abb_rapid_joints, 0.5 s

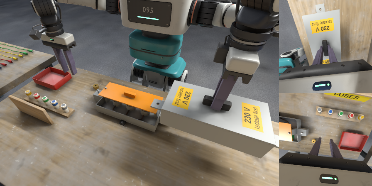R joints 109 54 -100 108 -78 91 -129, 435 -251 130, 0 0 -100, 5 -100 0, 37. L joints 107 60 -84 94 -80 110 -51, 454 347 212, 0 -1 -100, 100 4 0, 20. Torso joints 341. Base. Camera 807 294 521, -65 -34 -68, -45 89 -2
T_ROB_R: MoveAbsJ [109.0,53.8,-100.2,107.9,-78.0,91.4,-129.4], vmax, fine, tool0;
T_ROB_R: g_MoveTo 37.4;
T_ROB_L: MoveAbsJ [106.5,59.6,-83.9,93.7,-79.5,109.6,-51.3], vmax, fine, tool0;
T_ROB_L: g_MoveTo 19.5;
Set_torso [340.5];
Set_base [0.0,0.0,0.0];

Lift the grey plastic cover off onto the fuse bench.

T_ROB_R: MoveAbsJ [108.9,53.8,-100.2,108.0,-78.1,91.4,-129.4], vmax, fine, tool0;
T_ROB_L: MoveAbsJ [104.1,66.9,-87.0,83.0,-86.3,106.7,-70.7], vmax, fine, tool0;
T_ROB_L: g_MoveTo 0.0;
